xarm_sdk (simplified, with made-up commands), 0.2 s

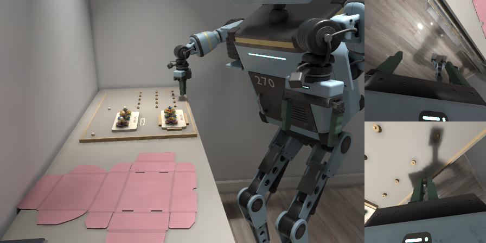R 119 -609 51, 0 0 -100, -87 -49 0, 12. L 450 394 214, 0 0 -100, 0 -100 0, 110. Base. Camera 1064 824 491, -52 -79 -33, -83 55 -2
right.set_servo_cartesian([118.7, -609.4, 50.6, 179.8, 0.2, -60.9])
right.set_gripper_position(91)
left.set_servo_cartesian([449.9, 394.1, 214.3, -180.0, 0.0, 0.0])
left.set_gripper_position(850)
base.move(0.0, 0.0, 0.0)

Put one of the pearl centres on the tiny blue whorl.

right.set_servo_cartesian([142.6, -587.2, 81.6, 179.8, 0.3, -60.8])
right.set_gripper_position(2)
left.set_servo_cartesian([450.0, 394.2, 214.2, -180.0, 0.0, 0.0])
base.move(-0.2, -0.2, 0.0)
